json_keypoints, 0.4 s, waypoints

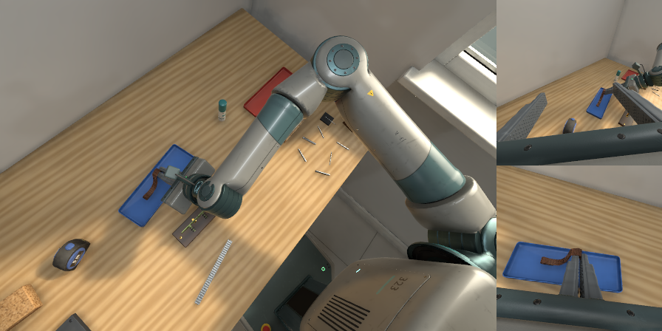R 623 150 62, 67 23 -71, 33 -95 0, 4. L 519 514 291, 65 -69 -31, -63 -72 29, 128. Camera 395 148 705, 15 -30 -94, -63 -76 14
{"right": {"points": [542.6, 122.3, 146.7, 619.0, 161.5, 62.1, 626.9, 138.6, 62.0]}, "left": {"points": [441.2, 597.7, 328.6, 472.6, 461.1, 313.1, 565.7, 567.7, 269.6]}}

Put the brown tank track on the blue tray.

{"right": {"points": [559.9, 73.0, 116.3, 637.0, 110.0, 31.6, 643.5, 91.1, 31.5]}, "left": {"points": [441.1, 597.5, 328.7, 472.6, 461.0, 313.0, 565.7, 567.6, 269.8]}}
